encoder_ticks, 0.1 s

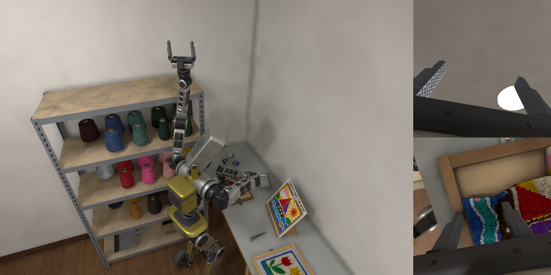R joints 82 2 -109 100 -119 67 39, 361 87 38, 24 15 -96, 91 -38 17, 61. L joints 165 2 -51 23 118 14 75, 111 142 1155, -8 -5 100, -58 81 -1, 110. Torso joints 422. Base. Camera -604 -904 1473, 52 63 -58, 76 -65 -3
2983,2075,804,3190,698,2814,2490,61,3927,2068,1467,2307,3389,2208,2904,110,422,0,0,2048

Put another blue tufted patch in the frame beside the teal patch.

2984,2087,818,3188,729,2806,2468,61,3927,2068,1467,2307,3388,2208,2905,110,422,0,0,2048
